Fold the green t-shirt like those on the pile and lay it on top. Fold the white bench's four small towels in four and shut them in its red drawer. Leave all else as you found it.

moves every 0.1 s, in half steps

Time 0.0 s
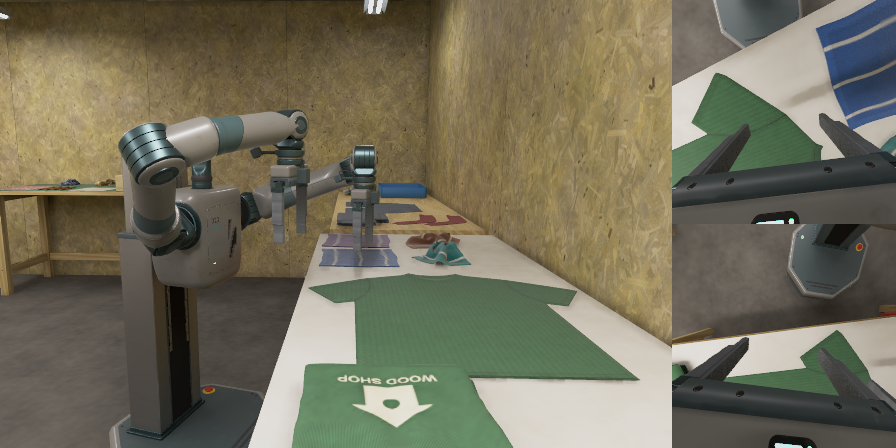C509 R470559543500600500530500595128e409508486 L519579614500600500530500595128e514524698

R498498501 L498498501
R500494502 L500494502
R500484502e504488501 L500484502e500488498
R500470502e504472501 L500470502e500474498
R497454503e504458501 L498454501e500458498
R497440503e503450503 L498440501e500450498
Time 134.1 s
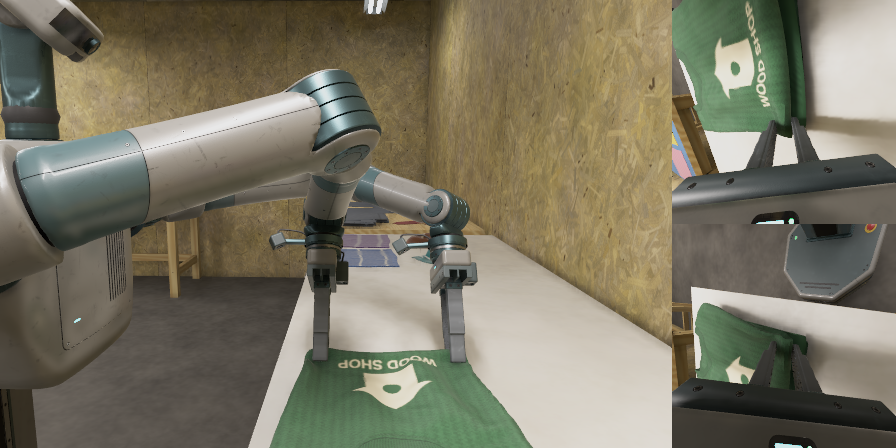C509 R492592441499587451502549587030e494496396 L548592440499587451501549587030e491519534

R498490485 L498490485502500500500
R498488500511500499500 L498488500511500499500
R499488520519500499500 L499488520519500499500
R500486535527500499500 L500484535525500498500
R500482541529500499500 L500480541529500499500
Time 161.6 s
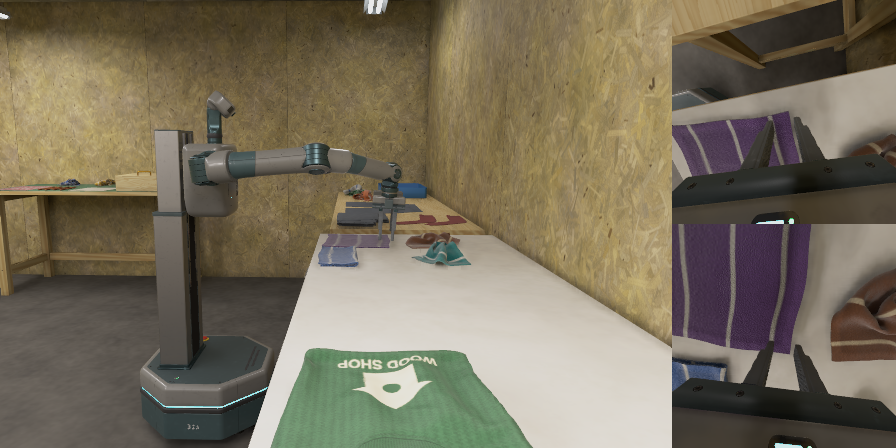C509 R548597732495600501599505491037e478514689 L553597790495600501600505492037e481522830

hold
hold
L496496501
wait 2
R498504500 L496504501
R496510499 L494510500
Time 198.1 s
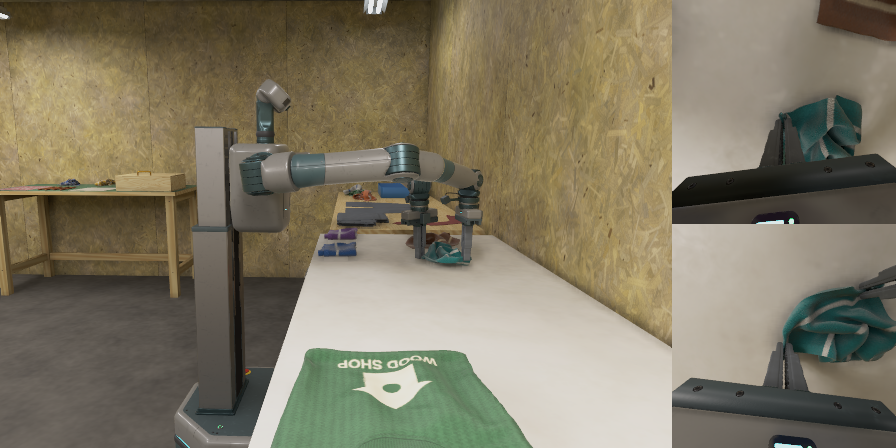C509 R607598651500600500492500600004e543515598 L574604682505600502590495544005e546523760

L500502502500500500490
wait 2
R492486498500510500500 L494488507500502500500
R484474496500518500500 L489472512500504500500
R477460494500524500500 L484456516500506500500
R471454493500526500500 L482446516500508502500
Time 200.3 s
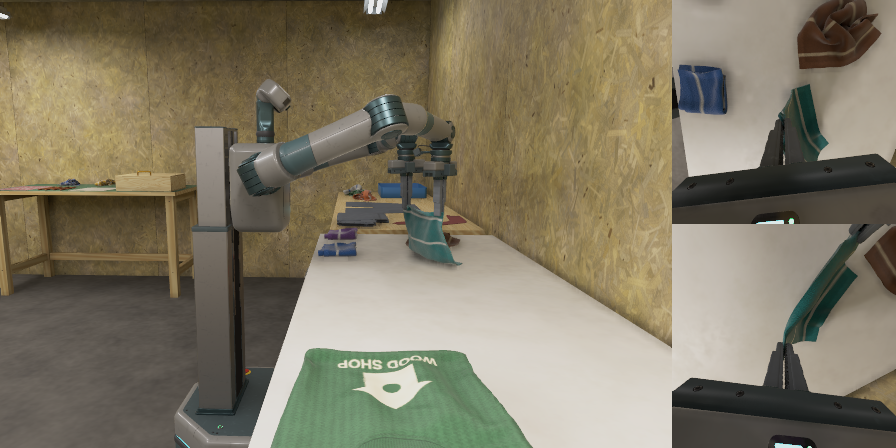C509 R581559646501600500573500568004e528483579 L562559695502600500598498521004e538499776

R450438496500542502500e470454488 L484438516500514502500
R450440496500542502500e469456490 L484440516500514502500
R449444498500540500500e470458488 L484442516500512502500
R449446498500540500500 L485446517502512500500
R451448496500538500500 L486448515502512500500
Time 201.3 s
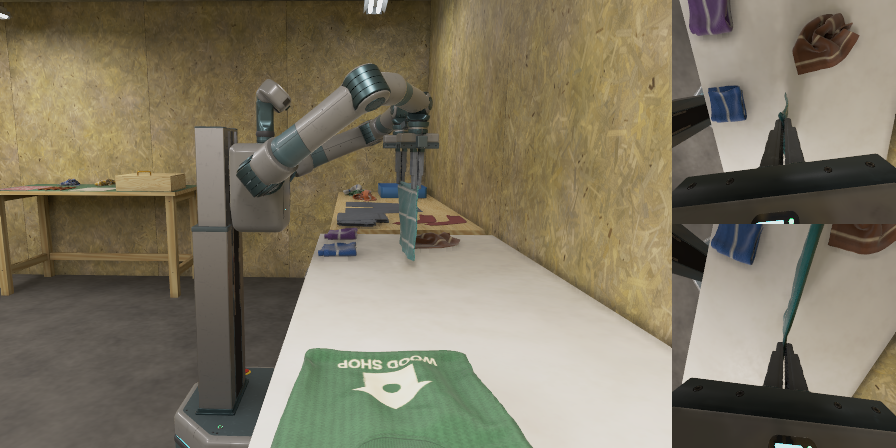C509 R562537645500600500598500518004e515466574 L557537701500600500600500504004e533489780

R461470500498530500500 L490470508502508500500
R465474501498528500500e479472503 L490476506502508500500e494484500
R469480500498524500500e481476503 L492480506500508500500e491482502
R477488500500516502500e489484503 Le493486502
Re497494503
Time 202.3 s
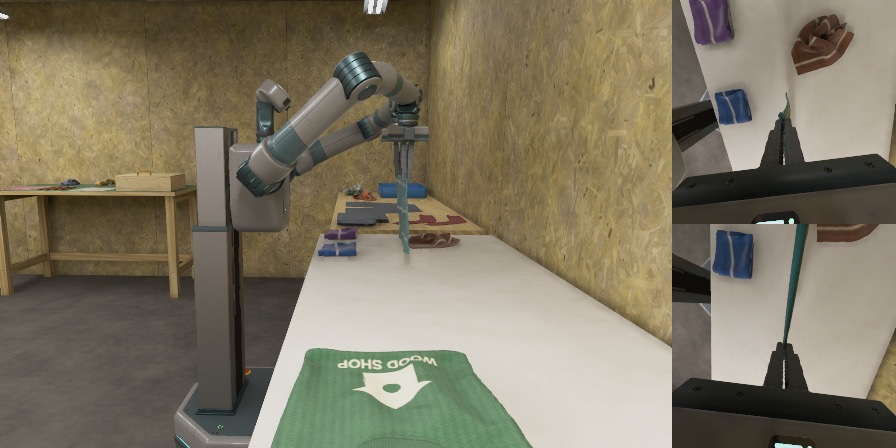C509 R554532646499600500600501498004e510460573 L555532702500600500600500498004e531484781

hold
R499500498498500500500
hold
hold
hold
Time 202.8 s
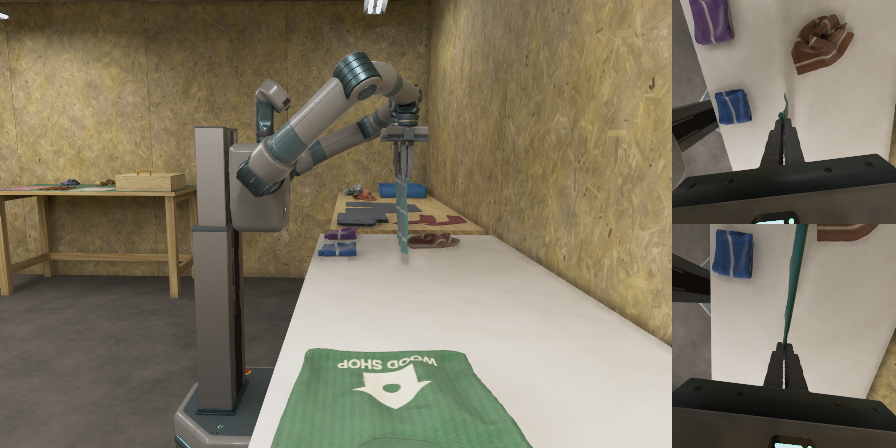C509 R554532645499600500600501498004e510460573 L555532702500600500600500498004e531484781

hold
hold
hold
hold
hold
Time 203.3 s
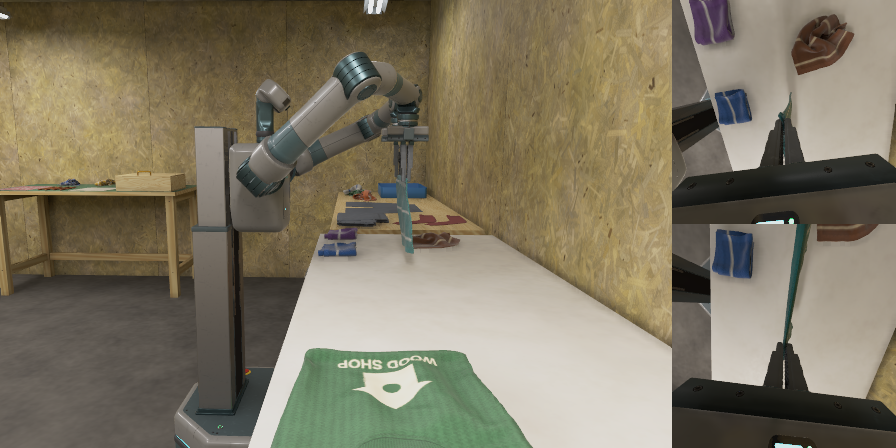C509 R554532645499600500600501498004e510460573 L555532702500600500600500498004e531484781

hold
hold
hold
hold
hold
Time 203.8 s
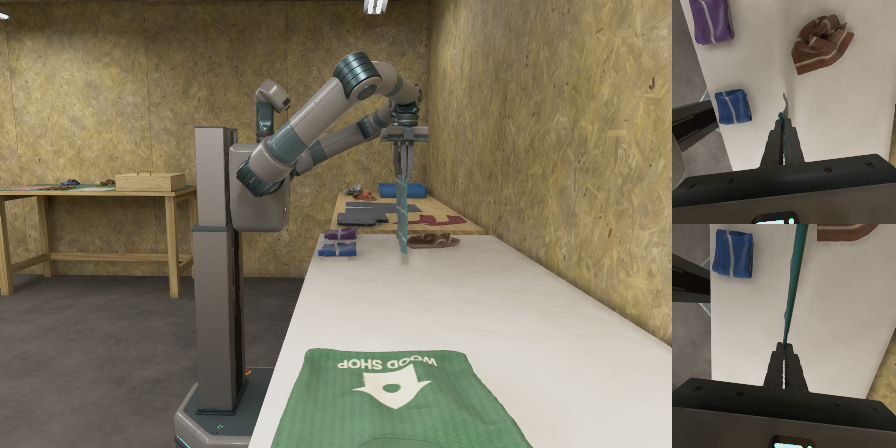C509 R554532645499600500600501498004e510460573 L555532702500600500600500498004e531484781

hold
hold
hold
hold
hold
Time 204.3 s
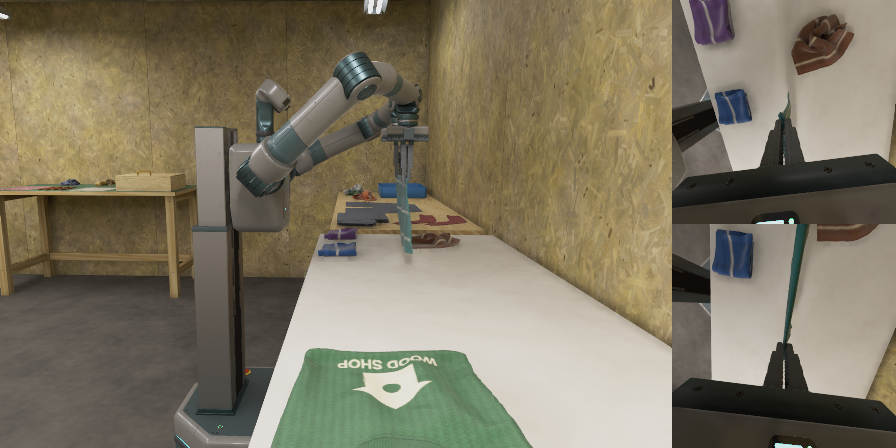C509 R554532645499600500600501498004e510460573 L555532702500600500600500498004e531484781

hold
hold
hold
hold
hold
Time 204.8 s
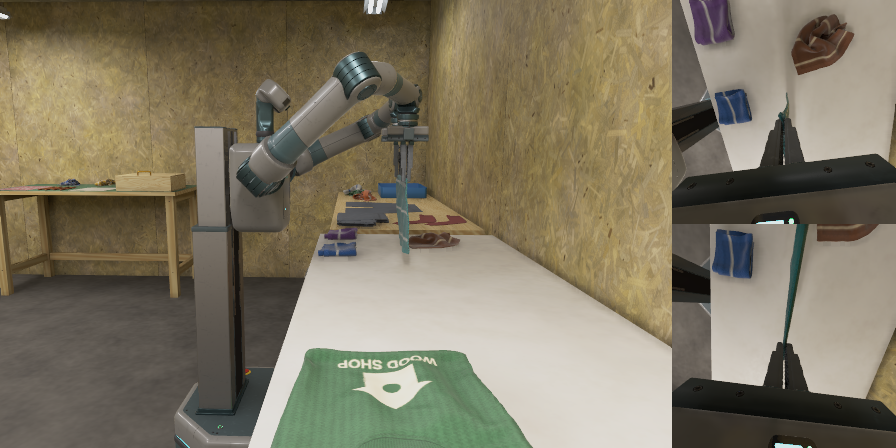C509 R554532645499600500600501498004e510460573 L555532702500600500600500498004e531484781

hold
hold
hold
hold
hold
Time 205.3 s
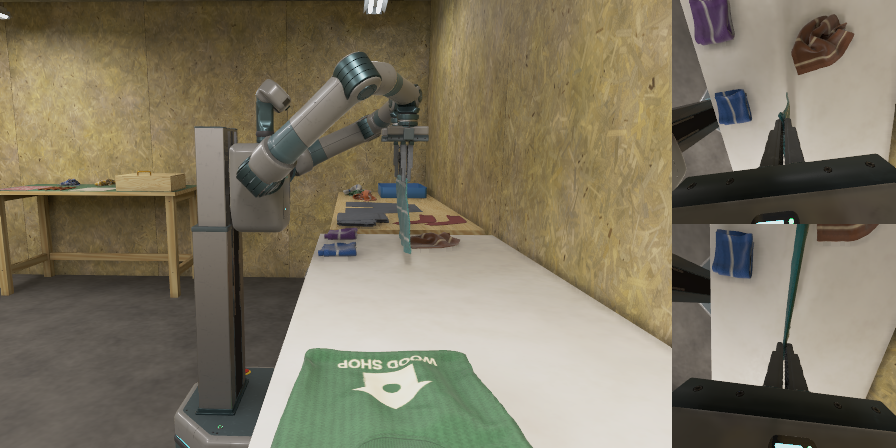C509 R554532645499600500600501498004e510460573 L555532702500600500600500498004e531484781

hold
hold
hold
hold
hold
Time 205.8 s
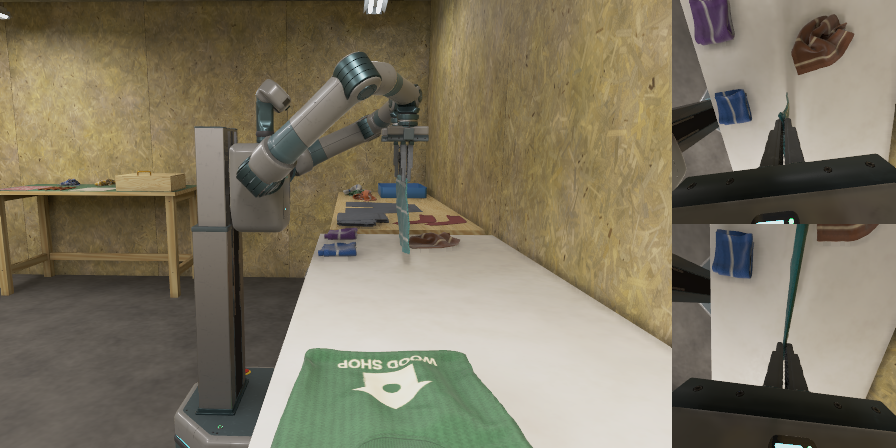C509 R554532645499600500600501498004e510460573 L555532702500600500600500498004e531484781

hold
hold
hold
hold
R502514499 L501516502
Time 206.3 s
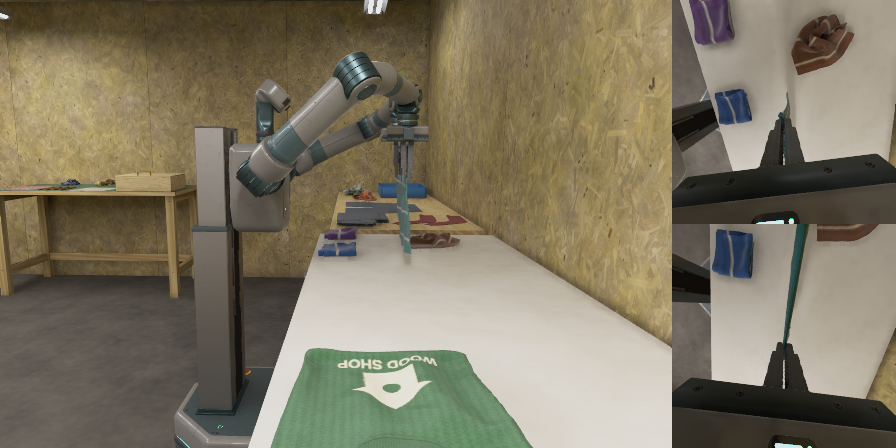C509 R554532645499600500600501498004e510460573 L555532702500600500600500498004e531484781

R509532498 L508534502
R515552498 L516554502
R523566498 L522566501
R532568498 L531568501
R540564498 L539564501
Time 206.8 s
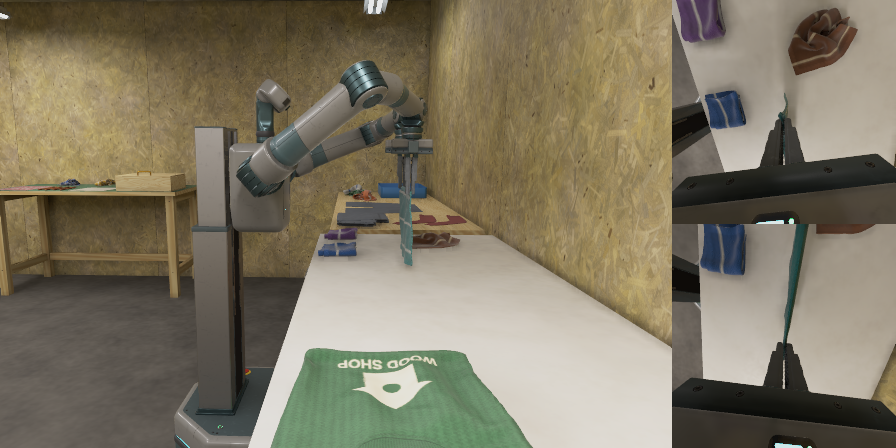C509 R559544646499600500600501498004e514465573 L560544702500600500600500498004e533491781

R549558496 L548558500e516538492
R557556496 L556556500e516532487
R563554495 L562552499
R567552496e539538526 L566552500
R567552496e537538526 L566552500
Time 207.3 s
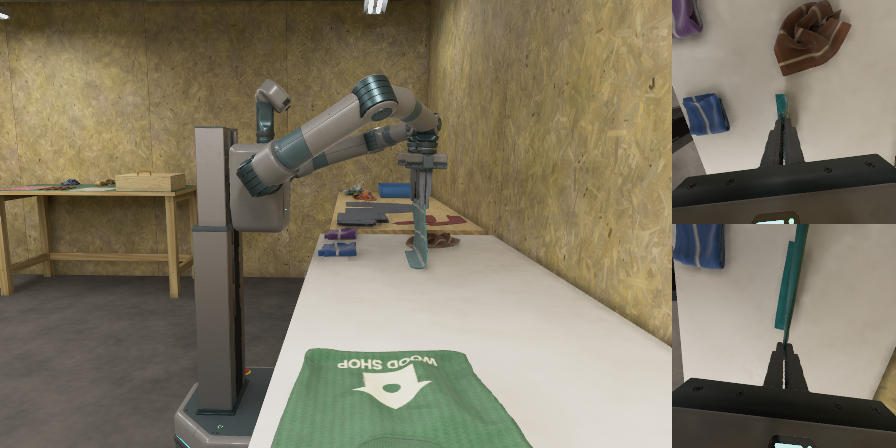C509 R571555645499600500600501498004e521472577 L572555701499600500600501499004e537497778

R565552496e537540526 L564554501
R561554497e537544526 L560554500
R559556496e537546526 L558556500
R559558496e535548525 L558558500
R559558494e534550527 L558558500
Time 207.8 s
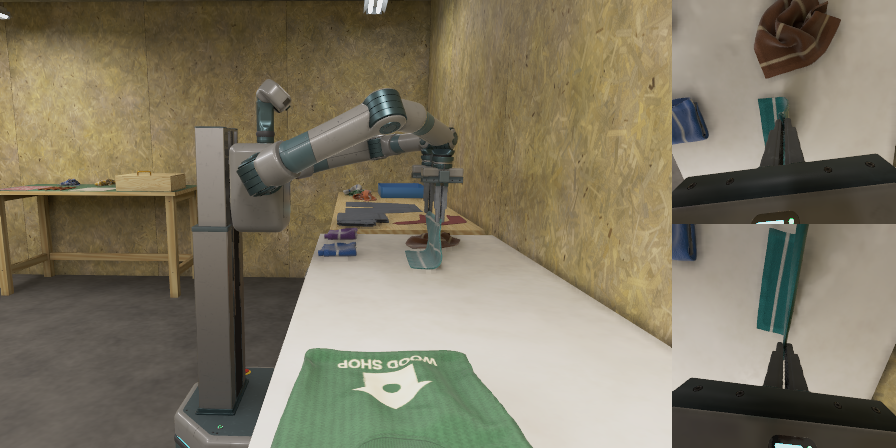C509 R584566645499600500600501498004e528480582 L585566701499600500600501498004e540504774

R559560494e534550529 L558558500
R557558496 L558558500
R557558496 L557558502
R557558496 L555558501
R557558496 L558558500
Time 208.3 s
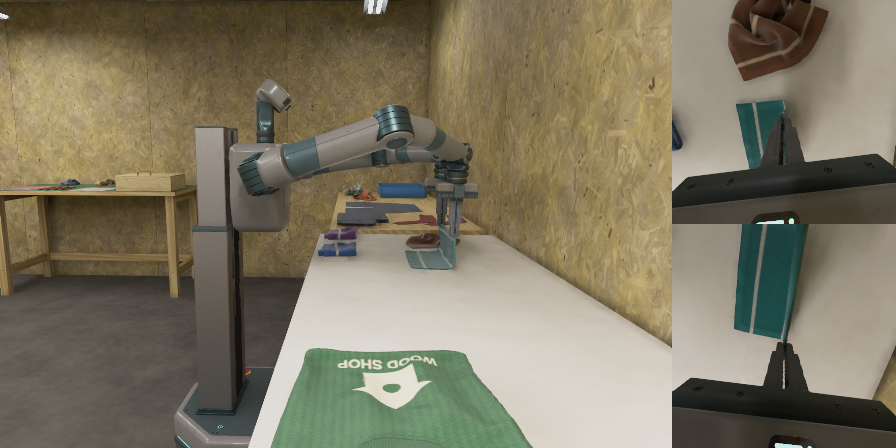C509 R596578645499600500600501498004e535490588 L597578701499600500600501499004e543512768

R559558496 L558558500
R557558494 L558558500
R555556495 L555556501
R547548495 L545548501
R534536496 L534536502
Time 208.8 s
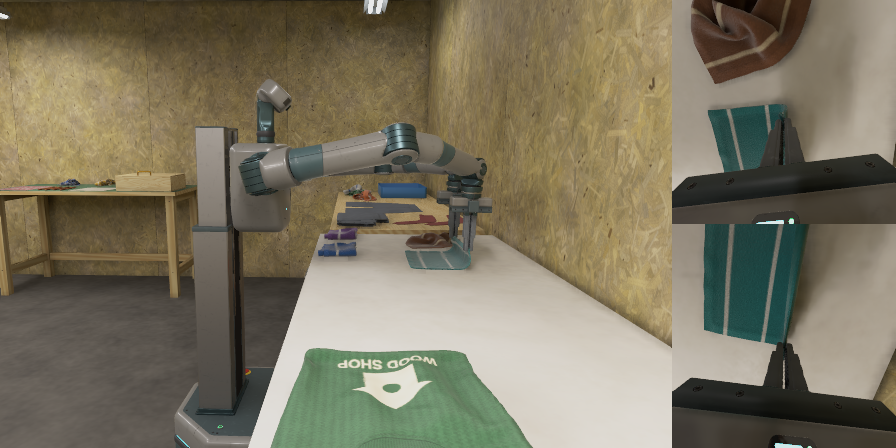C509 R608590645499600500600501498004e540501596 L609590701499600500600501498004e546519760

R519520497 L520522503
hold
hold
hold
R492490498499500496500 L493490502500500498500
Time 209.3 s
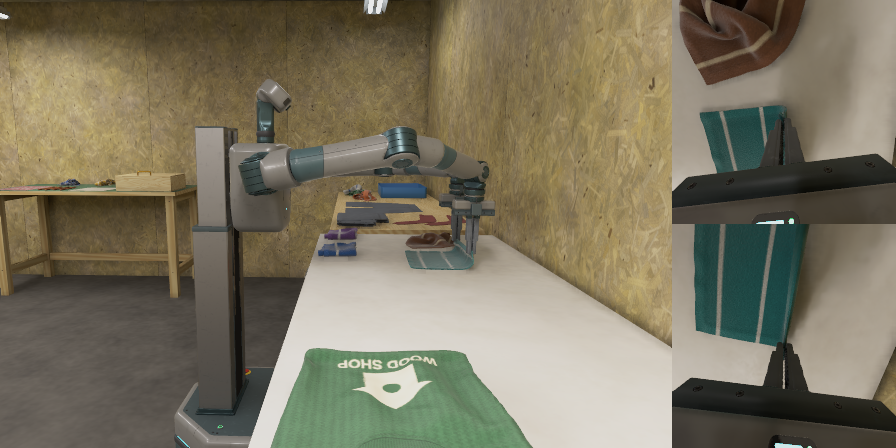C509 R610591645499600500600501498004e541504597 L611592701500600500600500498004e547521758

R486478499500500494500 L486478505500502494500
R473466500499502487500 L476466506500502490500e491476535
R463462501498502485500 L467460506500502485500e489468545
R454462501499502481500 L459462506500502482500e484474556
R448470501499502479500e469442459 L453470507499504479500e481478559
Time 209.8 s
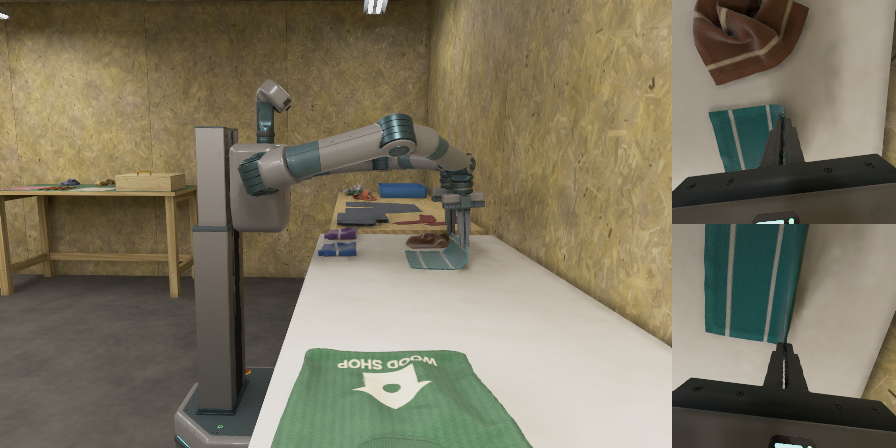C509 R603585645510600500599490497004e537496590 L605585701509600500600491497004e544516766

R444478502498504477500e467442461 L449478508500504475500
R439484503498504475500e467444467 L444484509500504473500
R437494505499502473500e470454472 L442492510499502473500
R435502504499502473500e476472471 L442502508499504473500
R437512505497502472500e484492471 L444512509499504473500
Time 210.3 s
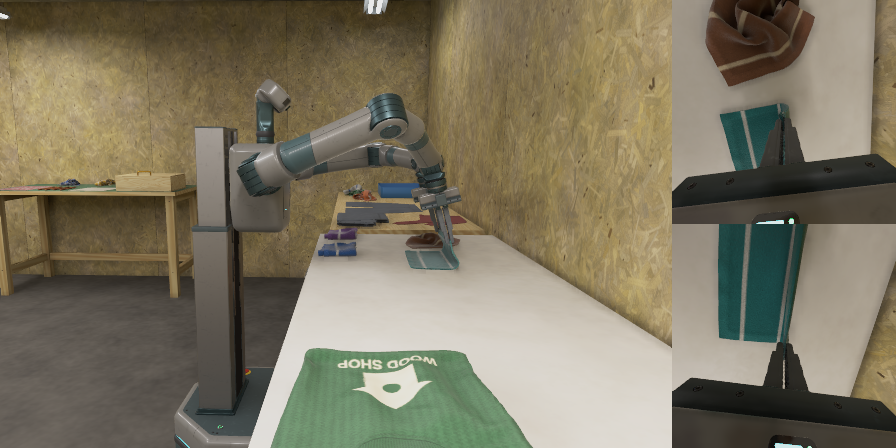C509 R591583646528596498596472495004e530484582 L594583703528596499596472495004e539513779

R439518505497504472500e491502477 L445520507499504471500
R441524504497502472500e497502489 L447526507497502470500
R443528504497502472500e501506496 L449530508497502470500
R445532505497500472500e510526494 L451532508497500472500
R447536505497500472500e518550492 L453536507499500473500
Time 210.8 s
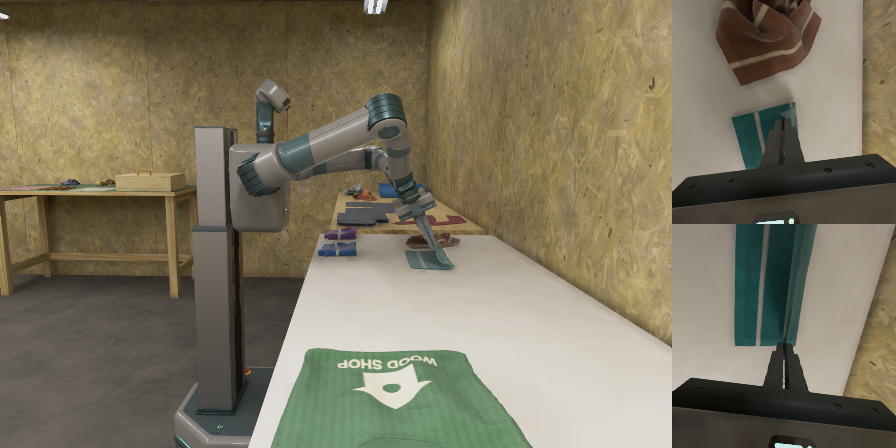C509 R579588647547588496588453494004e529484579 L584589704547588497588452494004e536516788

R451540504497500472500e524560496 L457540506499500473500
R454542503497500472500e527560507 L460542504498500475500
R456544503497500472500e531562518 L461544507498500475500
R458544504496500474500e532562522 L464542505498498477500
R466538504497500479500e528556521 L468538504499500479500
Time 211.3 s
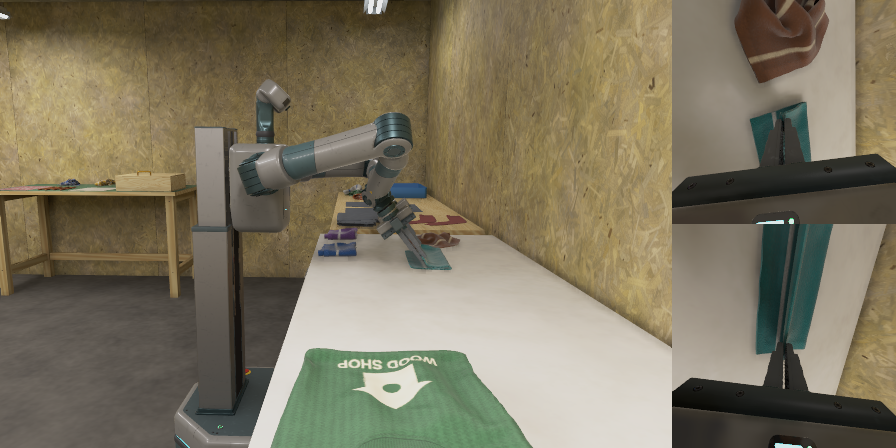C509 R570597648562578495578438494004e534496581 L576597704562578496578438494004e535525790

R475530502498500485500e522544520 L477530502500500485500
R484518500e514528512 L485516502499500489500
Re507518504
R494502499499498498500
hold
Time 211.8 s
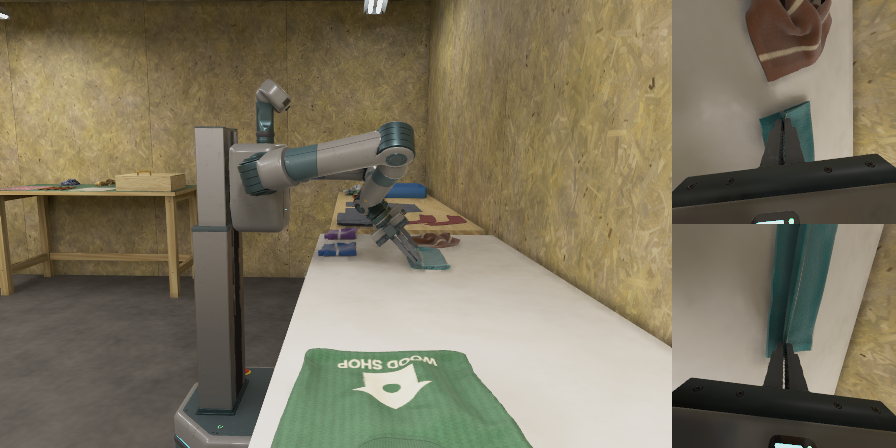C509 R568600649566575495575434494004e537502583 L574600705566575495574433495004e535530790

R499500498
hold
hold
hold
R500496498499500498510 L500496500500498500510
R502494499499500498518 L502494500500498500518
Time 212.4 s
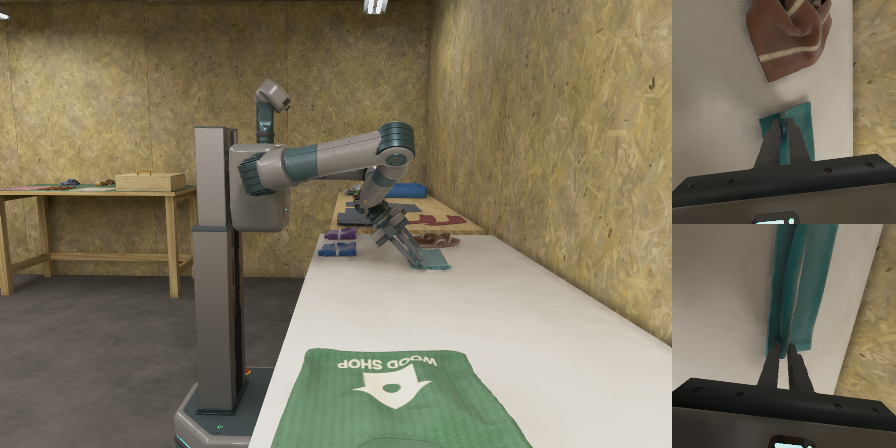C509 R568600648566575495574433494022e536502583 L574600705566575495574433495022e535530790

R504492499 L502492499
R502492500 L500492498
R489492501500500506500e496484501 L488492499501500504500
R473492501501500511500 L473494501502500509500
R460492502500500515500 L460492502501500513500
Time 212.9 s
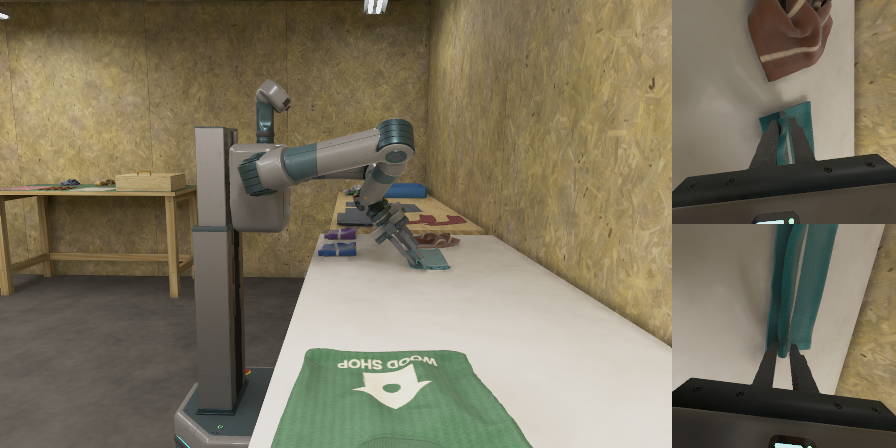C509 R566599648564577495577436494022e536500583 L572599705564577496577436495022e535529790

R456492503500500515500 L456492503502500515500
R455490505500500515500 L456488503502500517500
R456486503502500517503 L456486503502500517503
R469480500501498519500e483464485 L468480502501498519500
R484470500501498521505 L483472502501498521505
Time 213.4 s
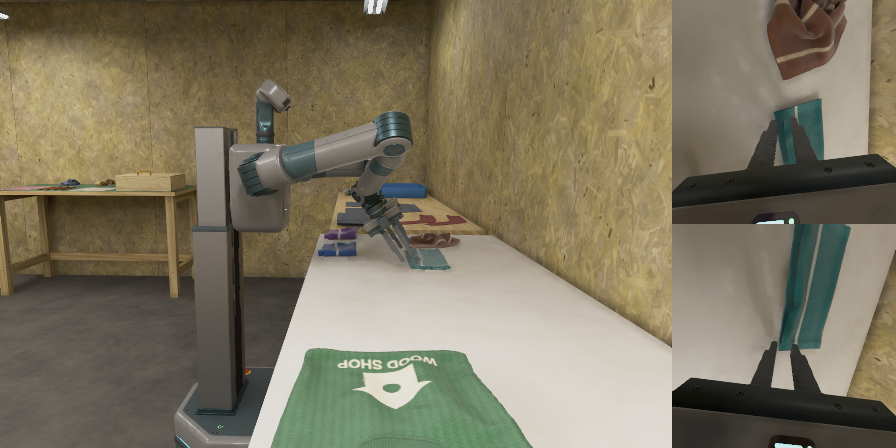C509 R558596649554584496584446495030e534495581 L564596706554584497584446495030e535525790

R495460497502496525500 L496458501502496525500
R499450498502496532505 L500450502502496532505
R500444498501494535500 L501442502501494535500
R500442500503494536500 L500442502501494535500
R500450500503494530500e473462483 L500452502501496529500
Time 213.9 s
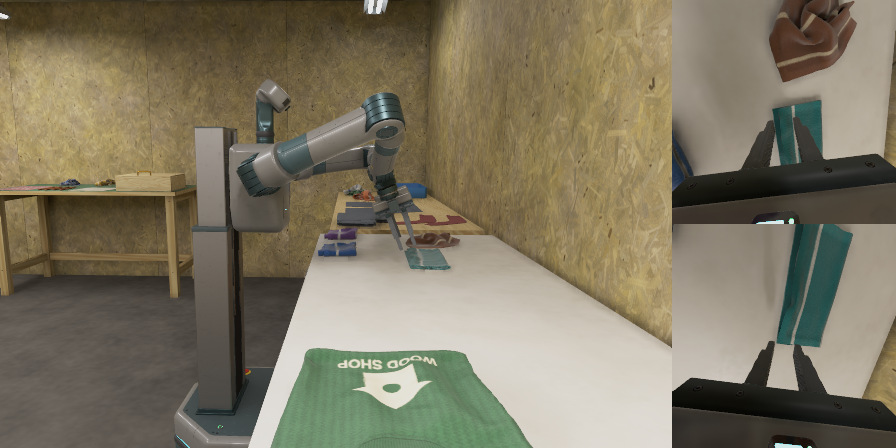C509 R558587648536593498593464497035e527484576 L564587706536593499593464497035e534515791

R500462502502496523500 L498462500500496523500
R498476501 L498478500
R498488501500500506503 L498488500500498506503
hold
hold
hold
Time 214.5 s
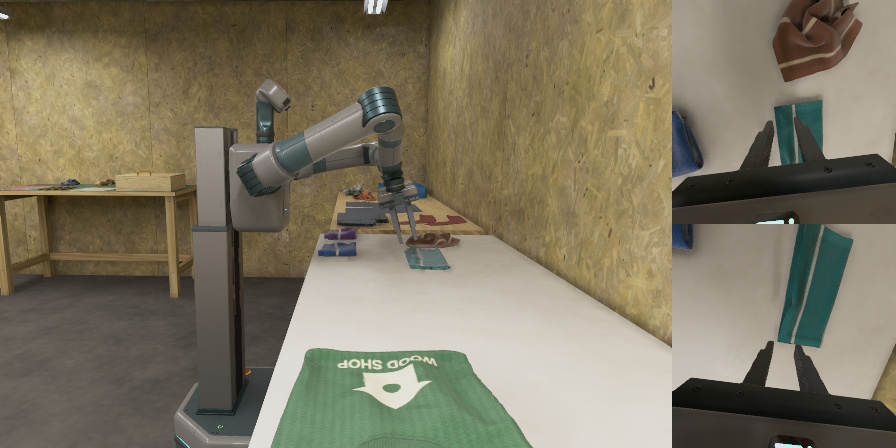C509 R558582649526597499597474498038e524480574 L564582706526597500597474499038e534511790

hold
hold
hold
R498500500
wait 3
B500501500
B500508500
B500521500
R499498506 B500536500
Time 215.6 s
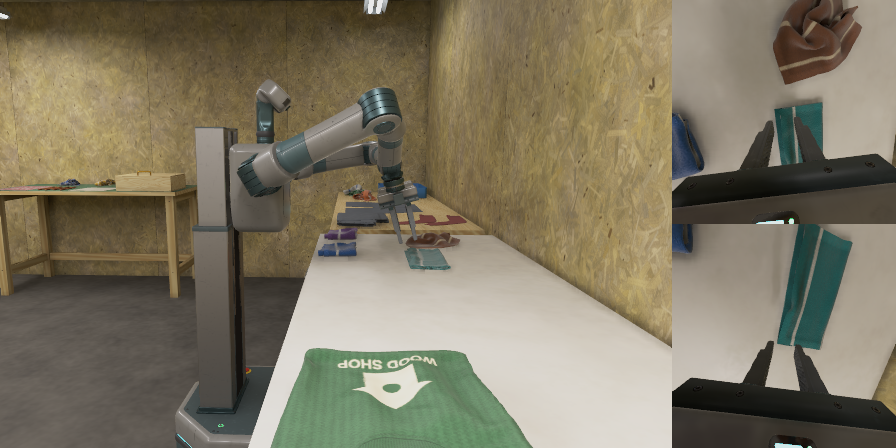C509 R558582651526597500597474498038e525480578 L564582709526597500597474499038e534511794

B500548501
B500556502
B500559501
B500556501
B500549501
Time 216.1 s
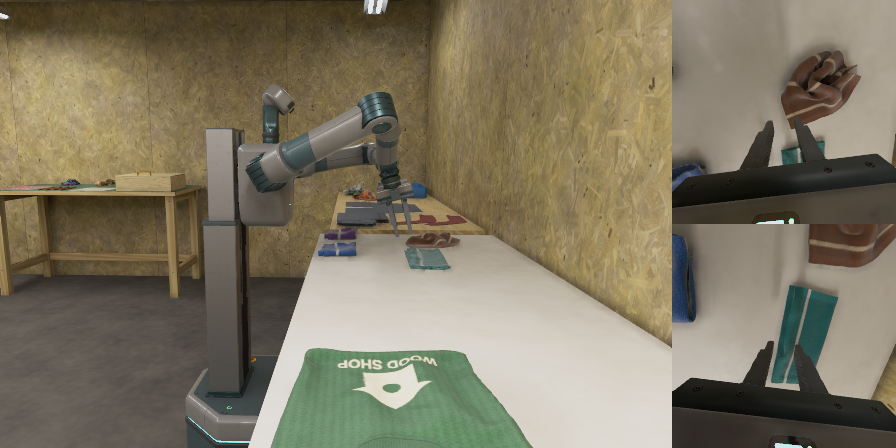C509 R559582683526597499597474499038e526480608 L565583741526597500597474499038e535512824

B500539501
B500526500
B500511500
hold
hold
